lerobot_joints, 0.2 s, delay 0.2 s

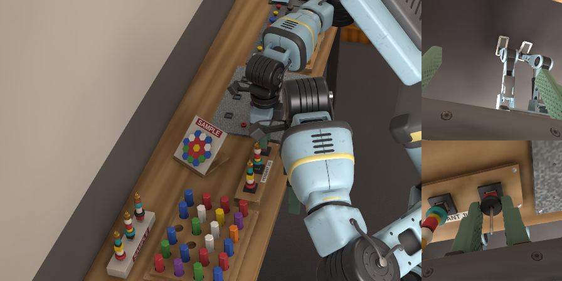R joints 127 20 -100 93 -84 82 -108, 516 -57 875, 0 1 -100, 1 -100 -1, 24. L joints 149 65 -81 124 -59 111 -114, 355 293 1093, 0 0 -100, 0 -100 0, 110. Torso joints 361. Base. Camera 187 1230 2040, 26 -71 -66, -95 -30 -5
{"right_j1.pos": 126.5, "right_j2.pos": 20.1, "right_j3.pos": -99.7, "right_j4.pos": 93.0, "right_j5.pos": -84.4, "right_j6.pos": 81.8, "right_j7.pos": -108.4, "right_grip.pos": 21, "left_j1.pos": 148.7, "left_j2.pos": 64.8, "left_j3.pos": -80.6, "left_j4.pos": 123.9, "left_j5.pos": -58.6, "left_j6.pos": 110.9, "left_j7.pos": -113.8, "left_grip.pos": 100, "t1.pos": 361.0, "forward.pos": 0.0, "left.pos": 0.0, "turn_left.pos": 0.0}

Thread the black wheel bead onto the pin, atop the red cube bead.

{"right_j1.pos": 126.3, "right_j2.pos": 20.1, "right_j3.pos": -99.8, "right_j4.pos": 93.0, "right_j5.pos": -84.6, "right_j6.pos": 81.6, "right_j7.pos": -108.4, "right_grip.pos": 17, "left_j1.pos": 148.7, "left_j2.pos": 64.8, "left_j3.pos": -80.6, "left_j4.pos": 123.9, "left_j5.pos": -58.6, "left_j6.pos": 110.9, "left_j7.pos": -113.8, "left_grip.pos": 100, "t1.pos": 361.1, "forward.pos": -0.2, "left.pos": 0.1, "turn_left.pos": 0.0}
